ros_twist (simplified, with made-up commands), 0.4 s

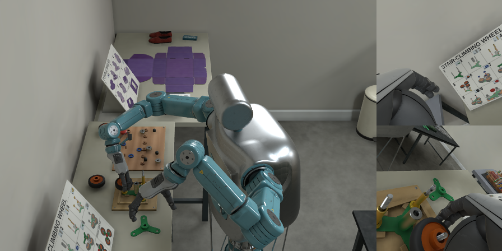R 473 -220 64, 0 0 -100, -9 100 0, 65, tips 15 6 125, 24 87 125, 6 86 125. L 464 327 422, 0 0 -100, -100 0 0, 96, tips 15 12 123, 21 -106 124, 4 -106 125. Base. Camera 668 1327 1437, -24 -78 -58, -96 29 0

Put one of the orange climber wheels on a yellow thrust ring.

right_twist: {linear: {x: 0.000, y: 0.000, z: -0.058}, angular: {x: 0.00, y: 0.00, z: 0.00}}
right_gripper: {position: 0.051}
right_thumb: {thumb_x: 0.000, thumb_y: 0.000, thumb_z: 0.000}
right_index: {index_x: 0.000, index_y: 0.000, index_z: 0.000}
right_middle: {middle_x: 0.000, middle_y: 0.000, middle_z: 0.000}
left_twist: {linear: {x: 0.000, y: 0.000, z: 0.000}, angular: {x: 0.00, y: 0.00, z: 0.00}}
left_gripper: {position: 0.096}
left_thumb: {thumb_x: 0.000, thumb_y: 0.000, thumb_z: 0.000}
left_index: {index_x: 0.000, index_y: 0.000, index_z: 0.000}
left_middle: {middle_x: 0.000, middle_y: 0.000, middle_z: 0.000}
cmd_vel: {linear: {x: 0.000, y: 0.000}, angular: {z: 0.000}}
